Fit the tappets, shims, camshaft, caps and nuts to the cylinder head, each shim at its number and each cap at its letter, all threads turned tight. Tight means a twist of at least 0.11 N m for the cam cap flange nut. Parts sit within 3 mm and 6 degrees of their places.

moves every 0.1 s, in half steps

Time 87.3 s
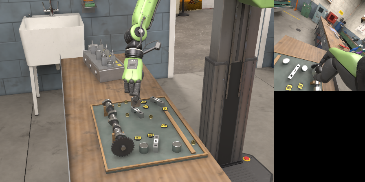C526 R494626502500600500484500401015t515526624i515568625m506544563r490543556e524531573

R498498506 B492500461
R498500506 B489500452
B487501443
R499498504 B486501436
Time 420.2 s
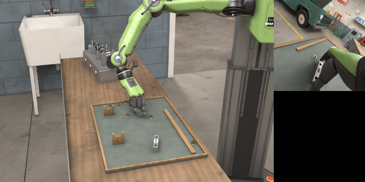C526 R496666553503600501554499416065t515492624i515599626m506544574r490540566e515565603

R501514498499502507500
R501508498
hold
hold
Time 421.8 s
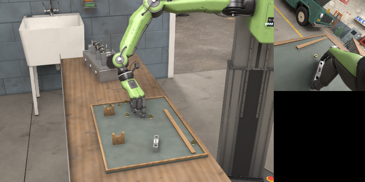C526 R496667553500600500553500415052t515502625i515592627m506544569r490540561e515565604

Rm500500497r500501497
R500498500
R500490500i500489501m500500497r500501498e500490500
R500474500e500476500
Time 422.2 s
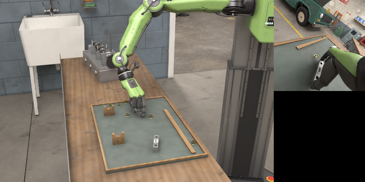C526 R496666553500600500553500415052t515502625i515592627m506544565r490541558e515565604

R503458500m500500497r500501498e500460500
R503446500e500454497
R503442500e500452497
R502444501e500452497
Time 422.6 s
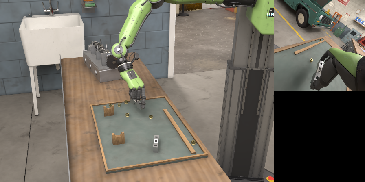C526 R496655553501600500553499415052t515502625i515592627m506544563r490542556e515556603

R503450503e500454500
R503456503e500456500
R503468503e500462503
hold
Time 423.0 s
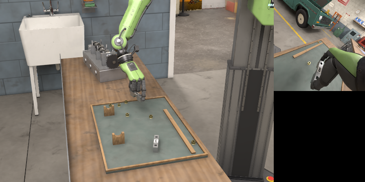C526 R496648553501600500553500415052t515502625i515592627m506544563r490542556e515546604

hold
hold
hold
hold
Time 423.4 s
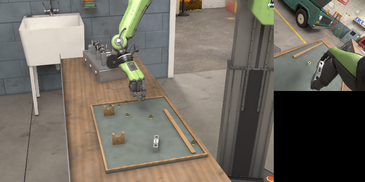C526 R496648554500600500553500415052t515502625i515592627m506544563r490542556e515546604

hold
R493496502500504500500
R474496509500514500500
R447496518500530500500
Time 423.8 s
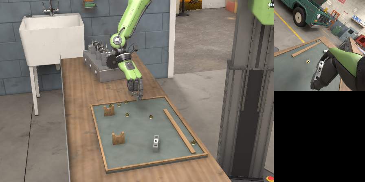C526 R492647555501600500547500412052t515502625i515592627m506544563r490542556e515546605

R423492529499546502500
R401488539500558500500
R385482548500570500500
R372474556500578500500
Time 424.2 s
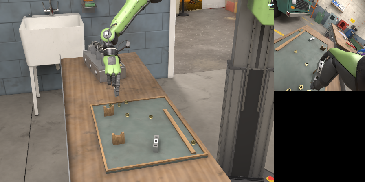C526 R474645562501600500511500401052t515502625i515592627m506544563r490542556e516551611

R369464564502582501500
R378456569502580501500
R390452569502576501500
R406452567500568503500
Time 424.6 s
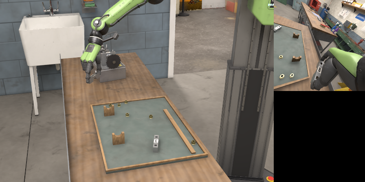C526 R445635578502600500449501414052t515502625i515592627m506544563r490542556e517552613

R422452560500558503500
R439456550502548501500
R456464539502536501500
R469474526502524501500
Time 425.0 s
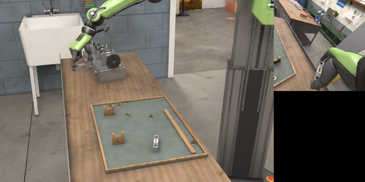C526 R434627588501600500424500434052t515502625i515592627m506544563r490542556e516551612

R484484515500514503500
R495494506502506501500
hold
hold
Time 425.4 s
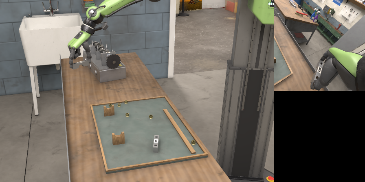C526 R432625589500600500422500438052t515502625i515592627m506544563r490542556e516550612

Rt499512501m500501500r500501500
hold
hold
B496500497
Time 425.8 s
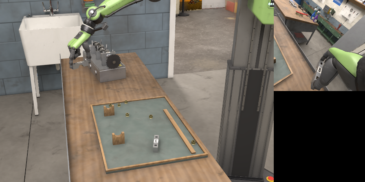C526 R432625589500600500422500438052t514502625i515592627m506545563r490543556e516550611

B486500487
B471501473
R500498513 B457502459
R501498520 B446502451
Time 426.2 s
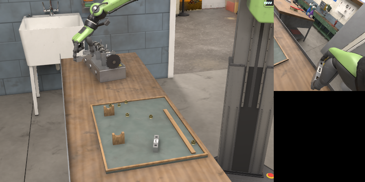C526 R433626613500600501418501443052t514502625i515592627m506545563r490543556e518550631

R503496515 B441503447
Rt501512500 B441503447
B446503451
B454502461
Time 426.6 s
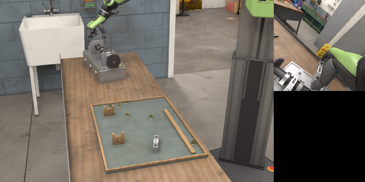C526 R443625678500600500409500458052t514502625i515592627m506545563r490543556e528551674

B468501472
R499500492 B483501486
R496500486
hold
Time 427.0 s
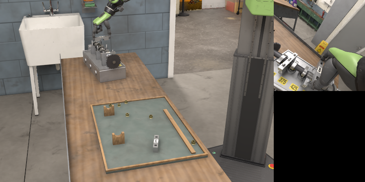C526 R446625691500600500408500462052t514502625i515592627m506545563r490543556e534551690

hold
hold
hold
R502500504 B500500500
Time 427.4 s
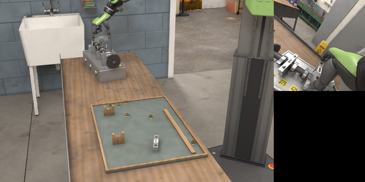C526 R446625691500600500408500462052t515502625i515592627m506545563r490543556e533550689

R504506501
R506512502500502500500
R505512504t502513501
hold
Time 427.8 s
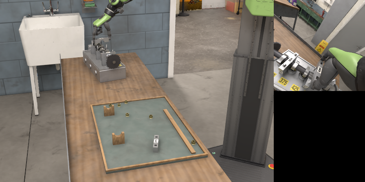C526 R447628691500600500407500462052t515502625i515592627m506545563r490543556e534551690

R502500501
hold
hold
hold
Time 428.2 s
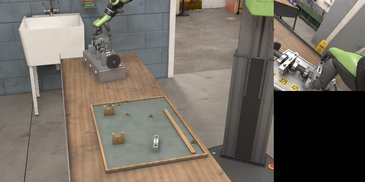C526 R447628691500600500407500462052t516502625i515592627m506545563r490543556e534551690

R500500500
R502508501e502510501
R502516501e502518501
R500514500e500518500
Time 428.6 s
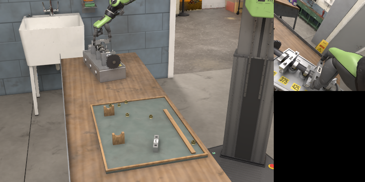C526 R447630692500600500407500462052t516502625i515592627m506545563r490543556e534553690

Rt499512500
hold
hold
hold
